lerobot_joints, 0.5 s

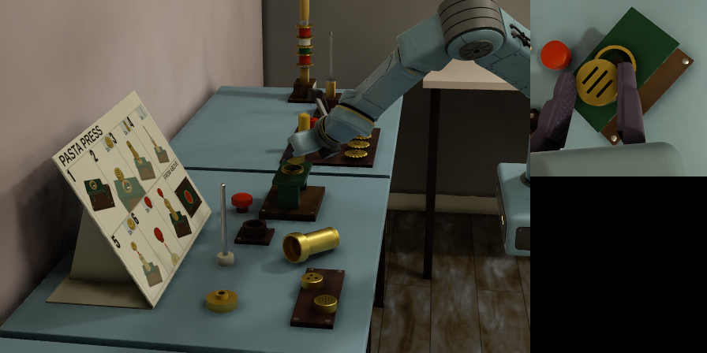R joints -58 58 -58 121 26 -8 -134, 595 26 131, 62 -52 -59, -64 -77 0, 36. Torso joints 498. Camera 341 1790 727, 18 -92 -34, -98 -18 -2
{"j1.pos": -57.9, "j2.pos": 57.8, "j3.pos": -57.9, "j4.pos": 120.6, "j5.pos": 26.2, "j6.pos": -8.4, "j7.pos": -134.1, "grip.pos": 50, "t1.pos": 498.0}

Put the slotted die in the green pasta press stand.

{"j1.pos": -53.3, "j2.pos": 59.0, "j3.pos": -54.7, "j4.pos": 119.7, "j5.pos": 25.7, "j6.pos": -12.4, "j7.pos": -132.2, "grip.pos": 0, "t1.pos": 498.1}
